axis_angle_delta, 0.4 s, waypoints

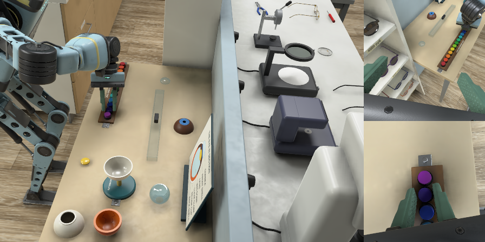R 438 -344 893, 6 -49 -87, -99 -11 -1, 26. L 411 140 1201, 46 -67 -58, -89 -38 -27, 110. Base. Camera 636 -1373 1781, 4 74 -67, 100 1 7

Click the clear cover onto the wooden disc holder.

right position: 0.2 0.0 0.8; gripper: 3.6
left position: 0.0 0.0 0.0
